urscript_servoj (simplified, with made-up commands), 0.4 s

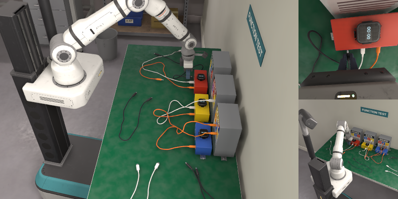R joints -29 54 86 -2 36 22, 613 296 28, 7 1 -100, 14 -99 0, 9. Torso joints 540. Base. Camera 719 -1058 1090, -17 71 -68, 97 23 0
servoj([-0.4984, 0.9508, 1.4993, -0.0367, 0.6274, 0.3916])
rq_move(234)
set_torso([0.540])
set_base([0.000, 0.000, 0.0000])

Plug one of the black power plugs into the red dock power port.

servoj([-0.4976, 0.9608, 1.4797, -0.0412, 0.6287, 0.3933])
rq_move(254)
